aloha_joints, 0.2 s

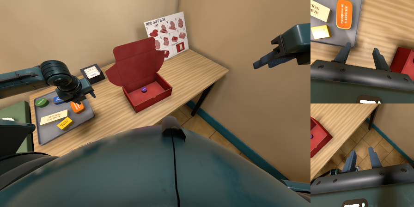R joints 87 70 -55 126 84 -100 43, 420 -290 348, 48 0 -88, 15 -98 8, 33. L joints 63 84 -76 130 60 -82 92, 371 384 134, 25 23 -94, 68 -73 0, 59. Torso joints 396. Base. Head 7 55. Camera 101 9 533, 58 7 -81, 12 -99 0
[1.108, 1.467, -1.322, 2.263, 1.047, -1.436, 1.602, 0.54, 1.513, 1.215, -0.966, 2.204, 1.469, -1.743, 0.747, 0.30, 0.396, 0.000, 0.000, 0.000, 0.122, 0.952]

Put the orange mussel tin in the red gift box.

[1.087, 1.572, -1.306, 2.140, 1.108, -1.333, 1.448, 0.54, 1.513, 1.214, -0.966, 2.204, 1.468, -1.744, 0.748, 0.30, 0.396, 0.000, 0.000, 0.000, 0.122, 0.952]
